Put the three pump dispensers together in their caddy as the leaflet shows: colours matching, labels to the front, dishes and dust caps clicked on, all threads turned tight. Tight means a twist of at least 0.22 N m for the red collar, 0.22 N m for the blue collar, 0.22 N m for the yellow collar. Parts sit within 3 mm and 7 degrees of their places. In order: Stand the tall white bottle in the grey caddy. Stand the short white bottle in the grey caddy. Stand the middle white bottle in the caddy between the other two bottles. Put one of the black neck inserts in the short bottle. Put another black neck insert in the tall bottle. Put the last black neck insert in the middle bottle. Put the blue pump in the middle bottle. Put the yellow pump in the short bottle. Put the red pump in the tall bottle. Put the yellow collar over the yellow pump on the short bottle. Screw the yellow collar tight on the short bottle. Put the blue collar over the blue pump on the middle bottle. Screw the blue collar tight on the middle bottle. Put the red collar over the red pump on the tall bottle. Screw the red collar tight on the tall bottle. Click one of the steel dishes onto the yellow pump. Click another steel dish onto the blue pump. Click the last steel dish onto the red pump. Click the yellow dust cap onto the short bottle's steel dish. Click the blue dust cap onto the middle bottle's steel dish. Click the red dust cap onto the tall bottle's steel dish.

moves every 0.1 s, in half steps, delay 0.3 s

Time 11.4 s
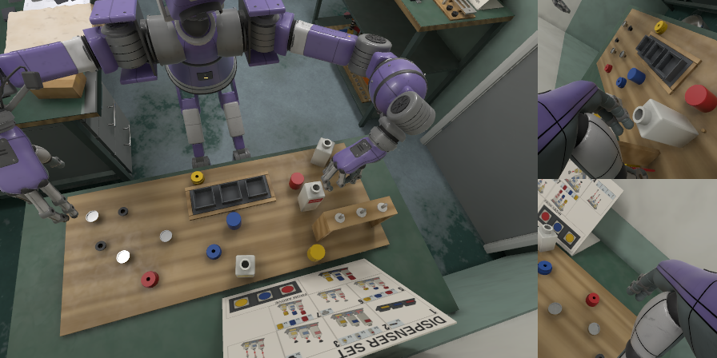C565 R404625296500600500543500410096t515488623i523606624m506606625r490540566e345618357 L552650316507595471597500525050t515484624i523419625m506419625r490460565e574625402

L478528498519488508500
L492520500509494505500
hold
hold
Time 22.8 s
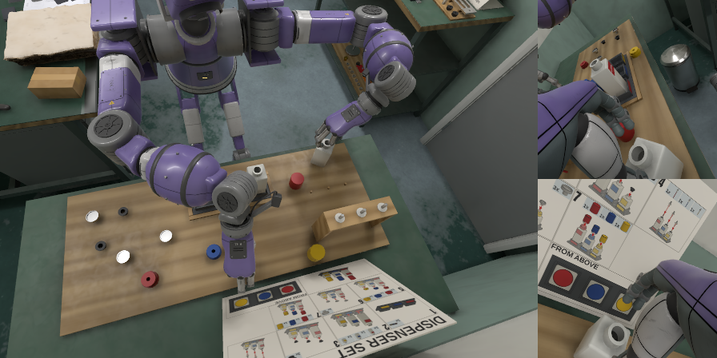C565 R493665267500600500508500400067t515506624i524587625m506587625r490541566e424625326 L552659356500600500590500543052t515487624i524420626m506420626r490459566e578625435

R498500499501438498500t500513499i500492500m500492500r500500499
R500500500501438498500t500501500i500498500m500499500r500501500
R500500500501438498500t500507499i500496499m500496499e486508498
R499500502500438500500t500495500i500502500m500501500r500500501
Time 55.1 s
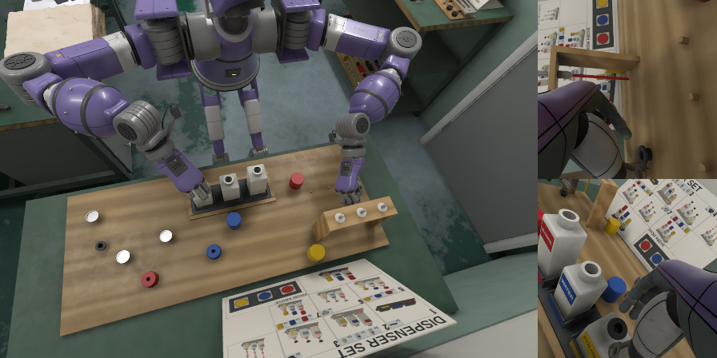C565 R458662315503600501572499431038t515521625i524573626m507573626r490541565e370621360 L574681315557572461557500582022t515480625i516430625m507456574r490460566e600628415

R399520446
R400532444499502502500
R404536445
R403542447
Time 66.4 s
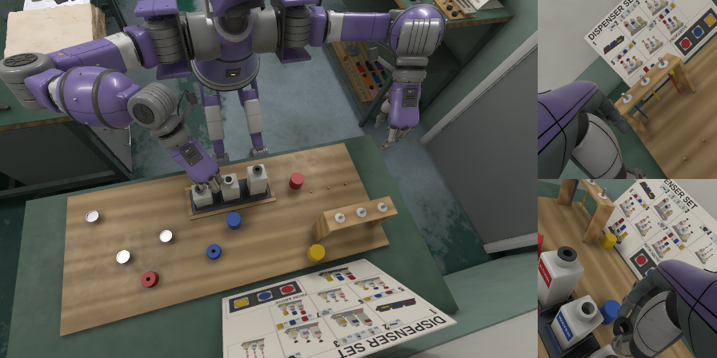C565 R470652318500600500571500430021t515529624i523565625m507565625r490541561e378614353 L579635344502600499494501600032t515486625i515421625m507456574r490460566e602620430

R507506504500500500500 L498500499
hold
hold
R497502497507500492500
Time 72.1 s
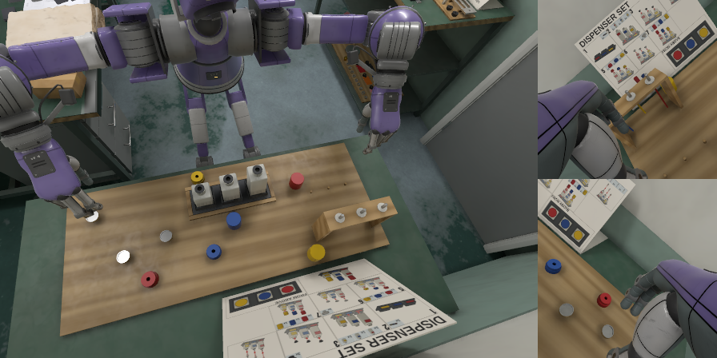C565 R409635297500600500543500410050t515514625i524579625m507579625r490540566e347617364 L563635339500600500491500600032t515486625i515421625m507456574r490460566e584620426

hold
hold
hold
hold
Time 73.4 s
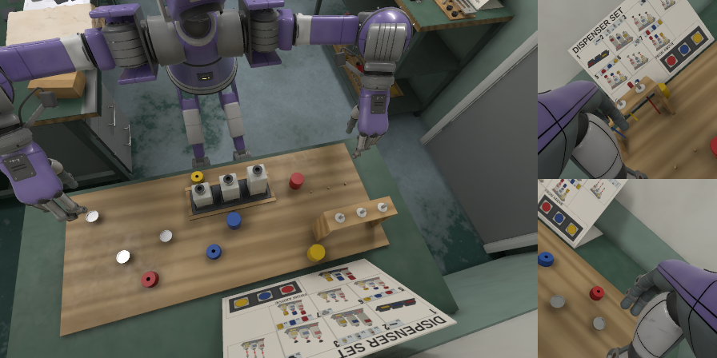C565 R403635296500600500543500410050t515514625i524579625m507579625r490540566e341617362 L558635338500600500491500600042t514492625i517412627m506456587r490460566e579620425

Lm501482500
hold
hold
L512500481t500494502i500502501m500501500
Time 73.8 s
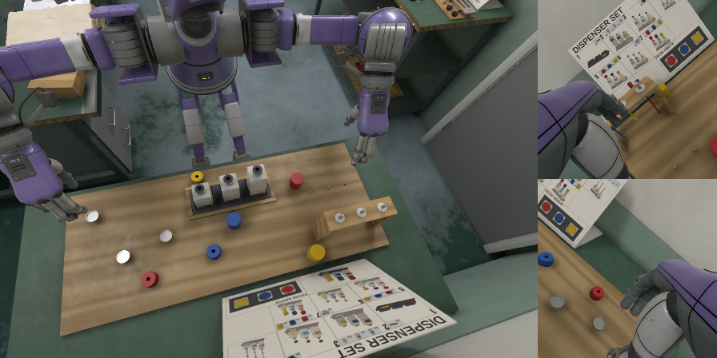C565 R403635296500600500543500410050t515514625i524579625m507579625r490540566e341617362 L558635338500600500491500600096t515512623i523394624m506401626r490460566e579620425

L527502458t500488501i500507501m500508500
L542510433t500485501i500511501m500512500
L553516419t500489500i500512500m500512500
L556522414t500490500i500511500m500512500
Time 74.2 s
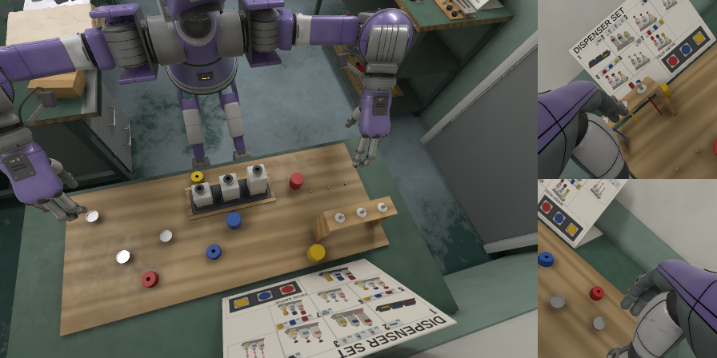C565 R403635296500600500543500410050t515514625i524579625m507579625r490540566e341617362 L559635335500600500491500600096t515509624i524396625m506396625r490460566e579620424

L557528412t500488500i500511500m500512500
L556532414t500488500i500512500m500512500e483498437
L552532421t500490500i500511500m500512500
L541526437t500491500i500512500m500512500
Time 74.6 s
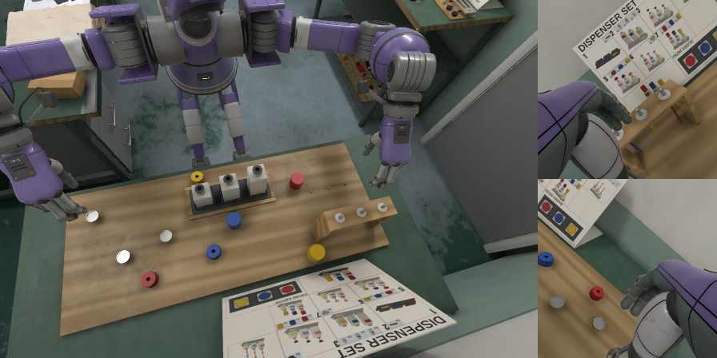C565 R403635296500600500543500410050t515514625i524579625m507579625r490540566e341617362 L569638319499600501491499600066t515493625i524411625m506412625r490460566e577620412

L530522455t500491500i500512500m500512500
L515510475t500490500i500512500
Lt500497500i500506500m500506500
Lt500496500i500504500
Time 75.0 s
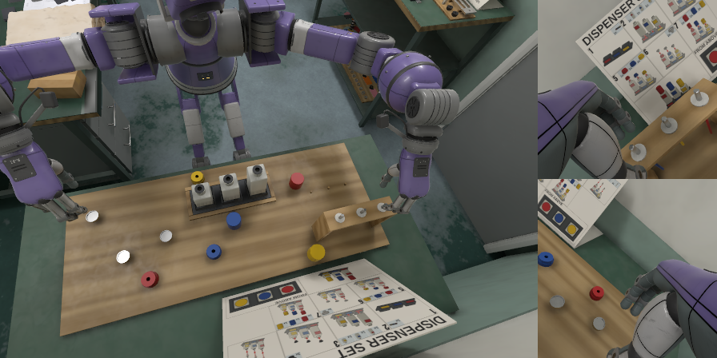C565 R403635296500600500543500410050t515514625i524579625m507579625r490540566e341617362 L579644305499600501491499600038t515480625i524427626m506428626r490460566e574620399

Lt500497499i500502499m500502499
L500504500t500498500i500502500m500502500
L499512502t500498500m500501500
L501522502t500497499i500502499m500502499r500500498
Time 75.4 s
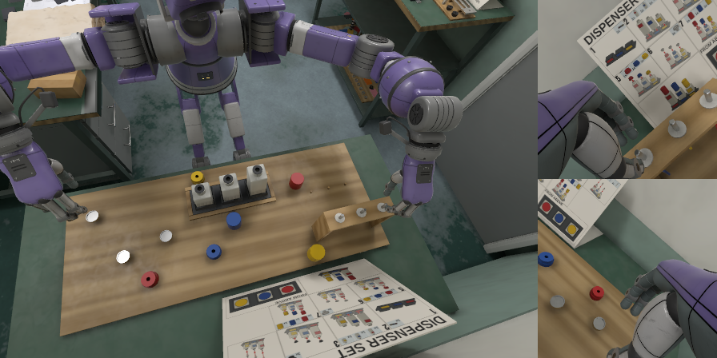C565 R403635296500600500543500410050t515514625i524579625m507579625r490540566e341617362 L580645303500600500491500600022t515473625i524436626m506435626r490460566e572620397

L501528502t500499500i500501500m500501500r499500500
L500530500t500499500i500499500r500500501
L500522500r500500501
L500514500
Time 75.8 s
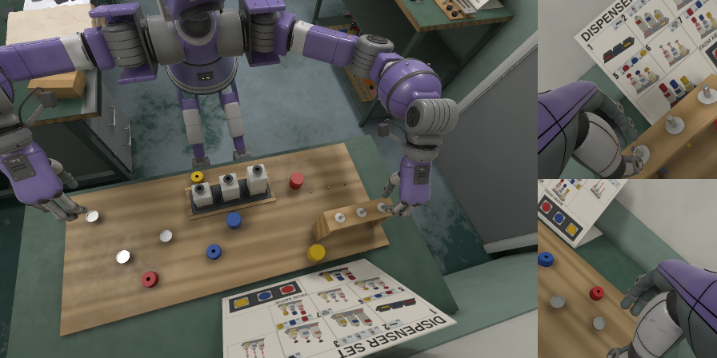C565 R403635296500600500543500410050t515514625i524579625m507579625r490540566e341617362 L580648303500600500491500600017t515469624i524438625m506437625r490460565e573621397

hold
hold
hold
Lt500495500i500504500m500505500
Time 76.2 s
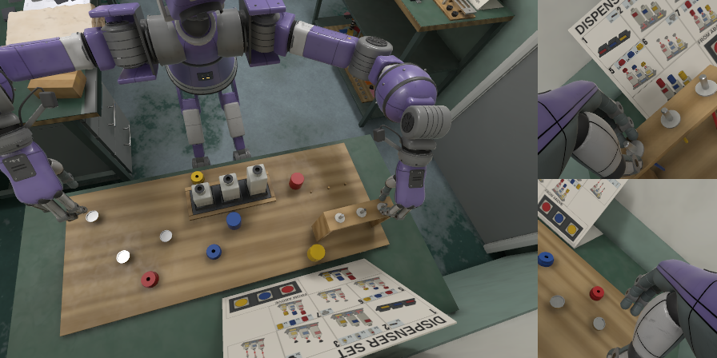C565 R403635296500600500543500410050t515514625i524579625m507579625r490540566e341617362 L580652303500600500491500600017t515469624i524437625m506437625r490460566e573623398

hold
Lt500495500i500505500m500505500
Lt500496500i500505500m500505500
Lt499496500i500505500m500505500
Lt499496500i500505500m500505500
Lt500496500i500505500m500504500
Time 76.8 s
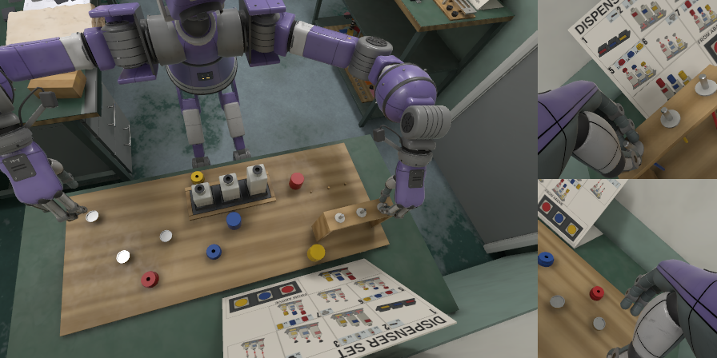C565 R403635296500600500543500410050t515514625i524579625m507579625r490540566e341617362 L580652303500600500491500600008t516465624i524441625m506442625r490460566e574623398

Lt500498499i500501499m500501499
Lt501495498i499502498m500502498r500500498
Lr500500497
L500486500501500498500t500495499i499503500m500503499r500500497
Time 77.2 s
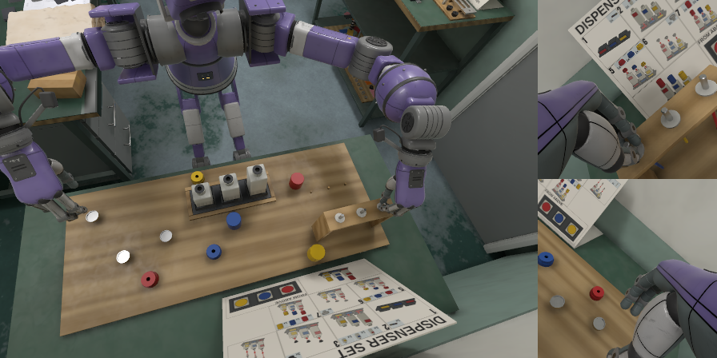C565 R403635296500600500543500410050t515514625i524579625m507579625r490540566e341617362 L580652303500600500491500600000t515461625i524446626m506447626r490460566e574623398

L500462500t500496499r500500497
L499430498r500499498
L498406499r500499498e485454479
L498390499
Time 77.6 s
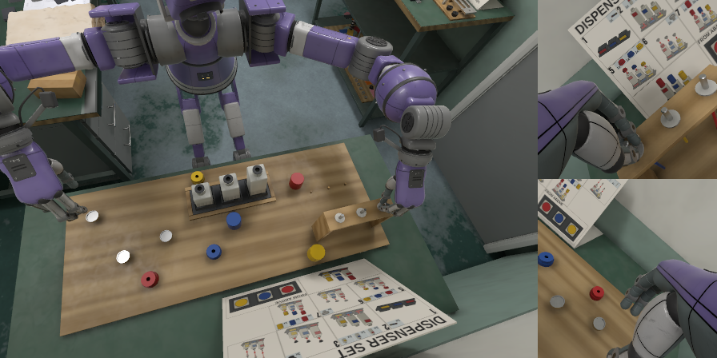C565 R403635296500600500543500410050t515514625i524579625m507579625r490540566e341617362 L580651303500600500491500600000t515460624i524445625m506447625r490460563e573623398

L498384501
L478394504
L447410510
L419438514
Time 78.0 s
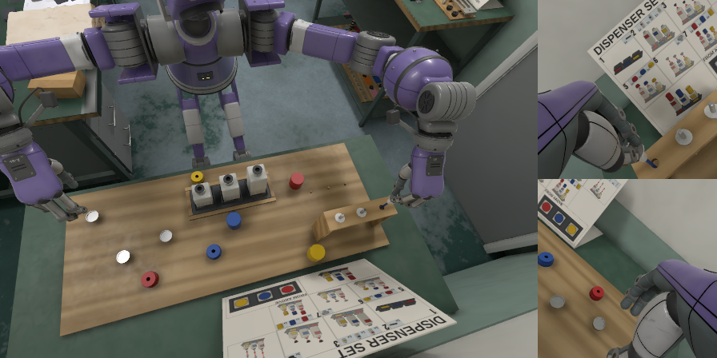C565 R403635296500600500543500410050t515514625i524579625m507579625r490540566e341617362 L580637303500600500491500600000t515460624i524446626m506448625r490459561e571615394

L403458518e497480510
L392472521e499480512
L388476521t500495499e495484503
L386480521e492486493
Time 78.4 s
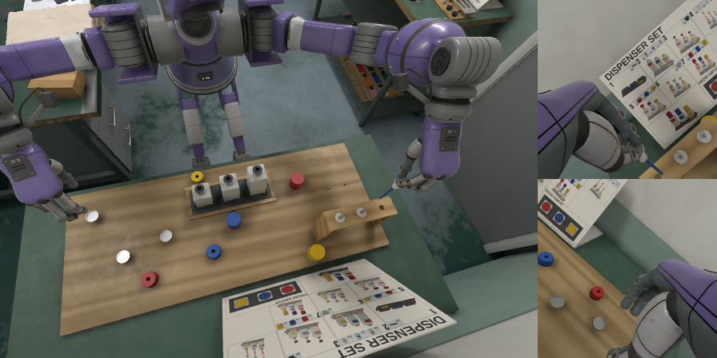C565 R403635296500600500543500410050t515514625i524579625m507579625r490540566e341617362 L571615305501600500491500600000t515460624i524446626m506448625r490459560e567607391

L388486520r500500499e489488488
L386494521e486484485
L388502521e484486483
L388510521e481488478
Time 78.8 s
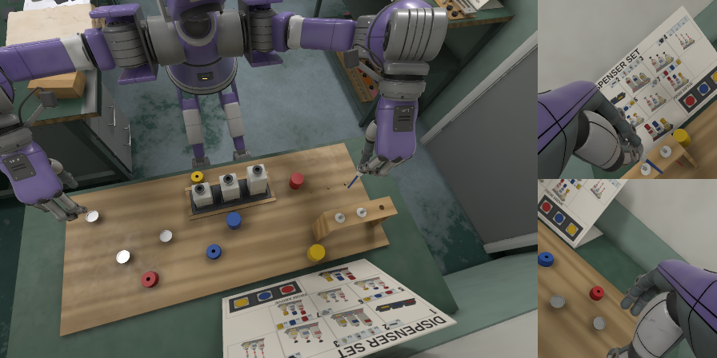C565 R403635296500600500543500410050t515514625i524579625m507579625r490540566e341617362 L549610309501600500491500600000t515460625i524446626m506448625r490459560e566603392

L390516520e480490475
L391526518e475486472
L390532520
L394536521
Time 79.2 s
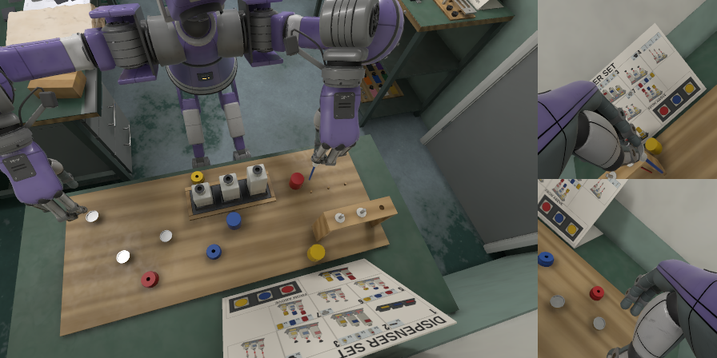C565 R403635296500600500543500410050t515514625i524579625m507579625r490540566e341617362 L525610313501600500491500600000t515460625i524446626m506448625r490459560e563600388

L394542519
L399542518
L399542518
L416542515e458492465
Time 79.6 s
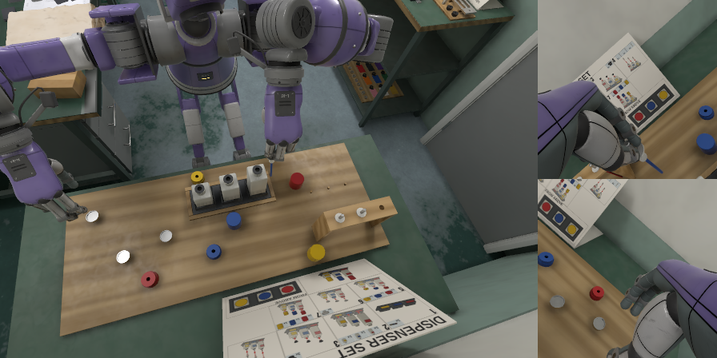C565 R403635296500600500543500410050t515514625i524579625m507579625r490540566e341617362 L503616318501600500491500600000t515460625i524446626m506448625r490459560e557598382

L443540510
L469532508
L489516503
L498504499
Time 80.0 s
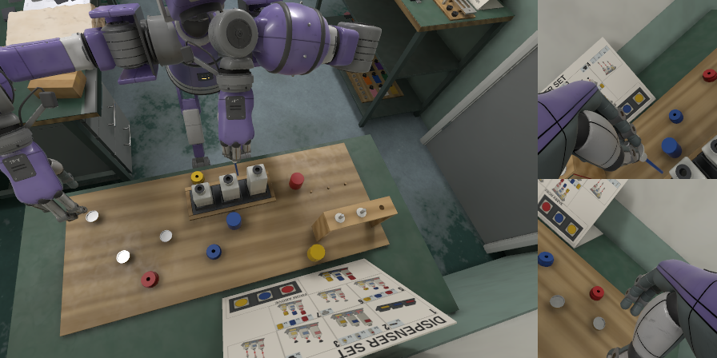C565 R403635296500600500543500410050t515514625i524579625m507579625r490540566e341617362 L485624321501600500491500600000t515460625i524446626m506448625r490459560e548597373

hold
hold
L496500499
L492500498
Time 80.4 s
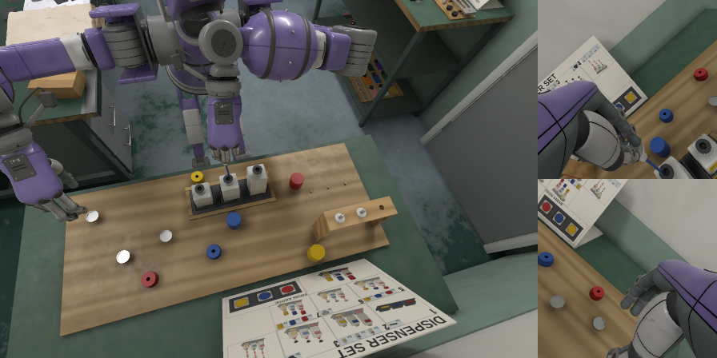C565 R403635296500600500543500410050t515514625i524579625m507579625r490540566e341617362 L479629322501600500491500600000t515460625i524446626m506448625r490459560e546597371

L492504498
L498508499
L502516501
L504524501499500502500
L506542502498500506500
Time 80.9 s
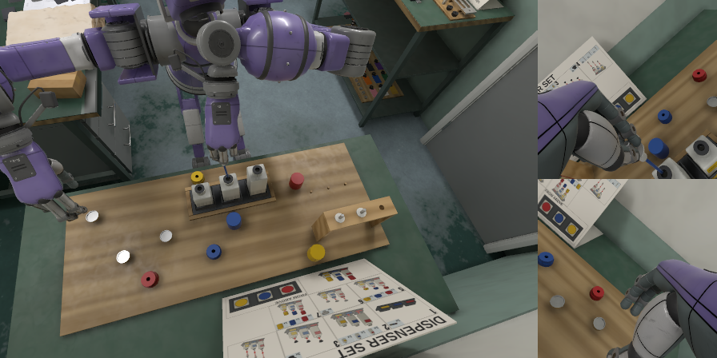C565 R403635296500600500543500410050t515514625i524579625m507579625r490540566e341617362 L478629322500600500491500600000t515460625i524446626m506448625r490459560e545597370

L510556503498500508500
L510566503498500508500
L506562502498500506500
L502550501e508522500
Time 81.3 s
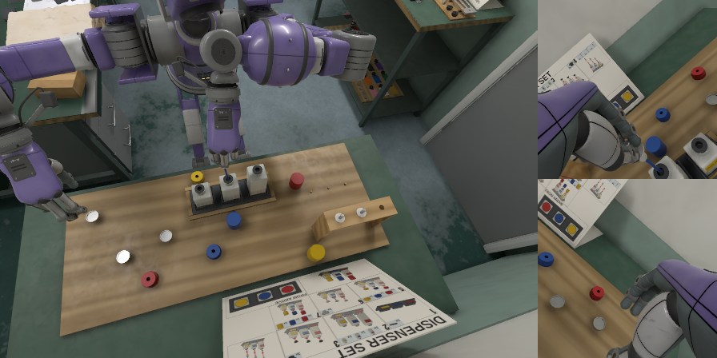C565 R403635296500600500543500410050t515514625i524579625m507579625r490540566e341617362 L478633322500600500491500600000t515460625i524446626m506448625r490459560e547600370

L502536501
L500530500
L500532500
L500532500
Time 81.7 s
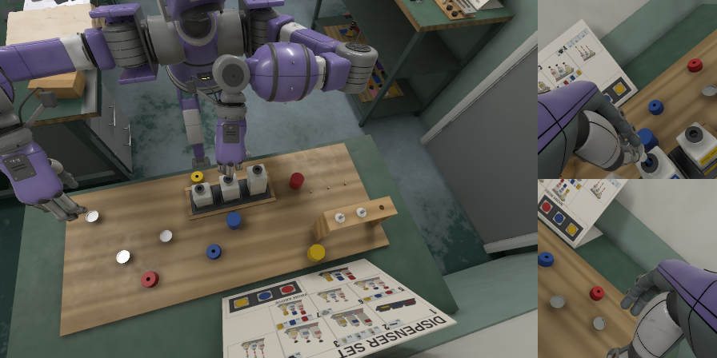C565 R403635296500600500543500410050t515514625i524579625m507579625r490540566e341617362 L479647322495600499491501600000t515460625i524446626m506448625r490459560e551608371

L500528500
L500522500
L500516500
L500510500
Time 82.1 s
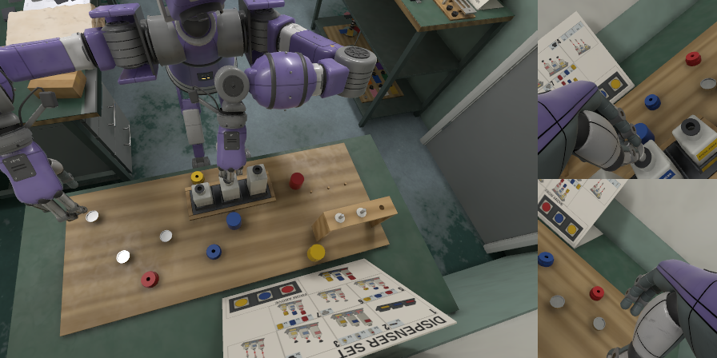C565 R403635296500600500543500410050t515514625i524579625m507579625r490540566e341617362 L479653322495600498491501600000t515460625i524446626m506448625r490459560e552611370

L500508500
hold
hold
hold
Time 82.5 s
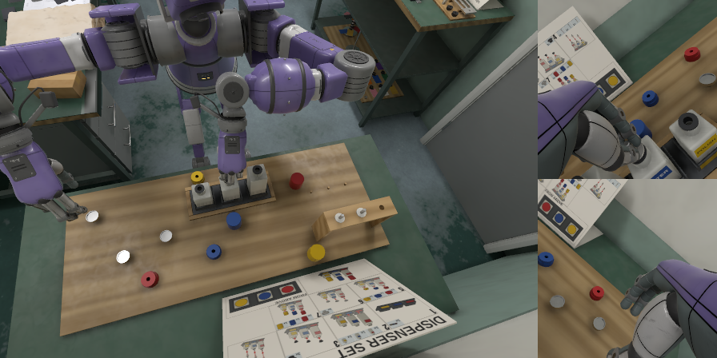C565 R403635296500600500543500410050t515514625i524579625m507579625r490540566e341617362 L479657322495600498491501600000t515460625i524446626m506448625r490459560e552613370

L500498500500498500500t500497499i499502499m500501499r500500501
L500498500500496500500t500502499i500497499m500496499r500500503
L500500500500496500500t500508500i501489501m500490500r500501505
Lt500510500i501490500m500489500r500501505
L500500500i500494499
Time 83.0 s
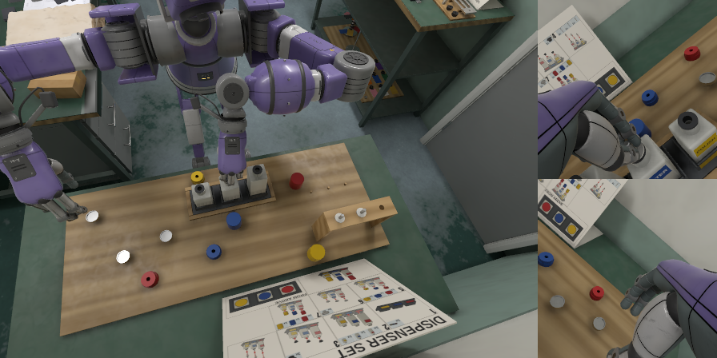C565 R403635296500600500543500410050t515514625i524579625m507579625r490540566e341617362 L479657322495600498491501600000t515460625i524446626m506448625r490459560e552614370

Li499499499
hold
L502496501
L507476498
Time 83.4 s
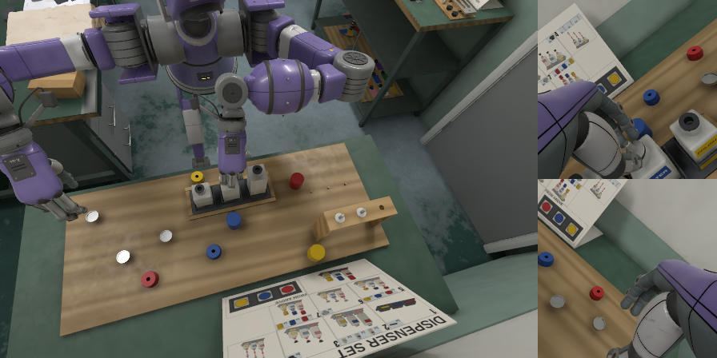C565 R403635296500600500543500410050t515514625i524579625m507579625r490540566e341617362 L479657322495600498489501599018t515469624i524436626m506437625r490460565e552613370

L521456494
L554454485e529482536
L588466478501500498500e549492554
L606472472
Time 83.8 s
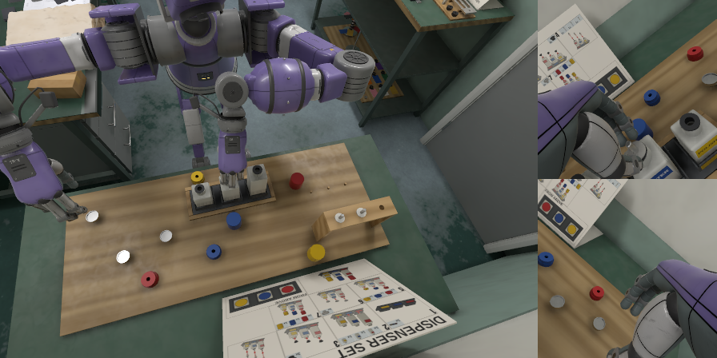C565 R403635296500600500543500410050t515514625i524579625m507579625r490540566e341617362 L480656322495600498489501599019t515470624i523436625m506436625r490460566e552613370

L610474472501502498500
L611476470
L611474470501500498500
L611476470501500496500e527504543
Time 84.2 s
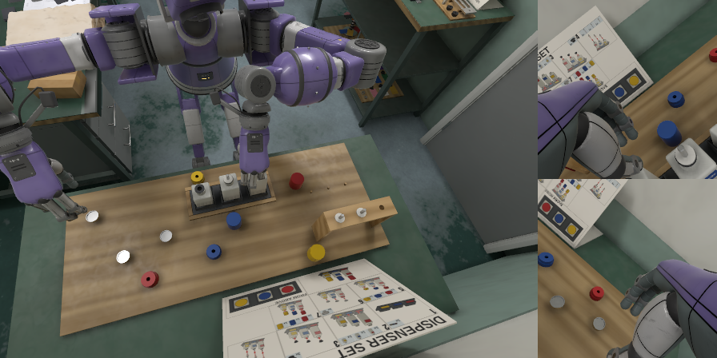C565 R403635296500600500543500410050t515514625i524579625m507579625r490540566e341617362 L495647318496600498489501599019t515470624i523436625m506436625r490460566e561611379

L613482470e522506538
L613488470e518506532
L613492470499500498500
L611498470
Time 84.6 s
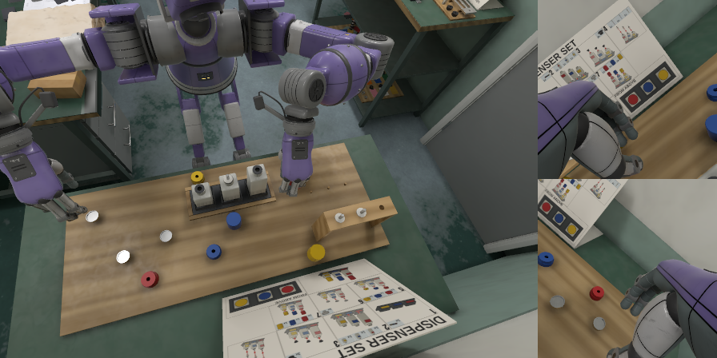C565 R403635296500600500543500410050t515514625i524579625m507579625r490540566e341617362 L518642312497600500490500599019t515470624i523436625m506436625r490460566e568613389

L613506468499500498500
L608514471501500496500
L604518472
L583518478e500506500
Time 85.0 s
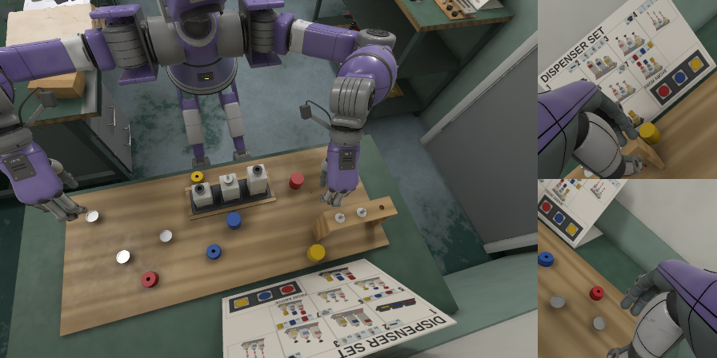C565 R403635296500600500543500410050t515514625i524579625m507579625r490540566e341618362 L541640305498600499490500600019t515470624i523436625m506436625r490460566e571615395

L559518484e499502496
L531510492499500498500
hold
L500500500
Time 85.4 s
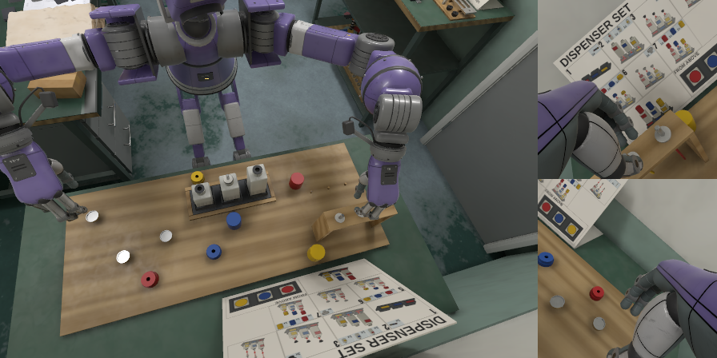C565 R403635296500600500543500410050t515514625i524579625m507579625r490540566e341618362 L562644300499600500490500600019t515470624i523436625m506436625r490460566e571618394

hold
L500502500t500499500i500501500m500501500
L498512499t500495499i500502500r500500499
L498522499500502500500t500499500i500501500r500500501
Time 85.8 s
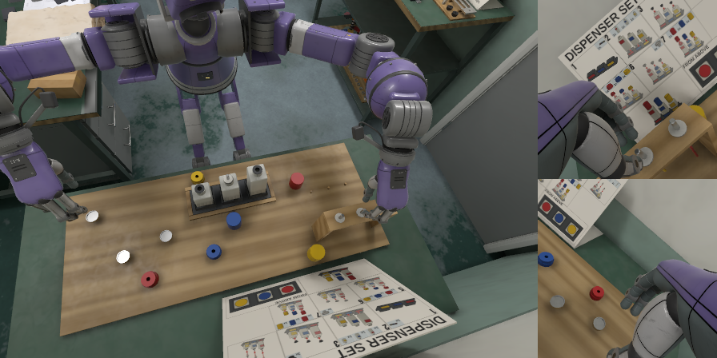C565 R403635296500600500543500410050t515514625i524579625m507579625r490540566e341617362 L566645299500600500490500600019t515470624i523436625m506436625r490460566e571618394

L498528499r500500501
L500528500
L500522500
L500514500
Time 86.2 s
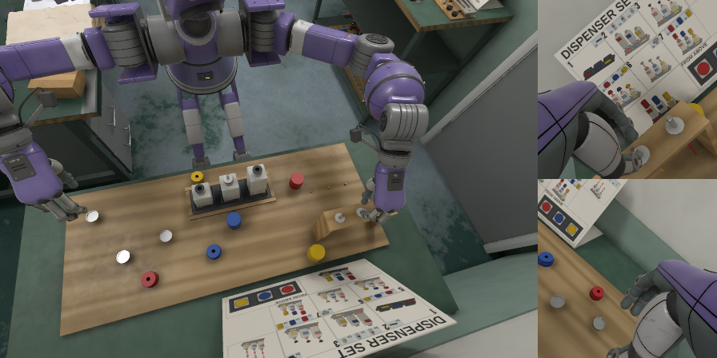C565 R403635296500600500543500410050t515514625i524579625m507579625r490540566e341617362 L566648299500600500491500600016t515468624i523437625m506437625r490460566e571619395

hold
L500502500
hold
hold
